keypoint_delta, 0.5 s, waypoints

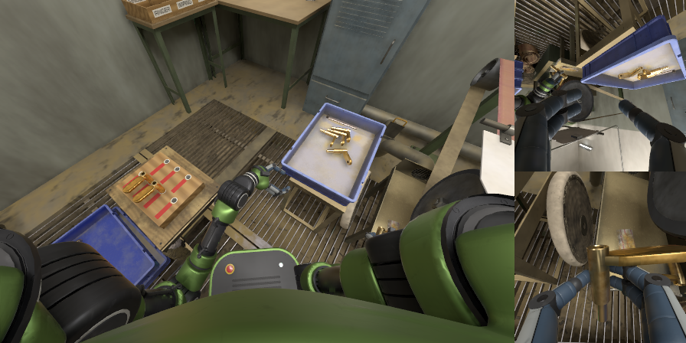R 554 819 162, 46 74 49, 86 -25 -44, 21, tips 0 -20 145, 12 18 146, -12 18 146. L 104 596 329, 83 53 18, -10 -17 98, 51, tips 0 34 145, 12 -33 146, -12 -33 146. Base. Head -4 58. Camera 1284, 0 85 53, 100 0 0

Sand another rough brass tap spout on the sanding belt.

R493476505524493491497485522t500517494i500483493m500487495 L499491506468512536474537533t500500500i500500500m500500500 B500500500 E500500
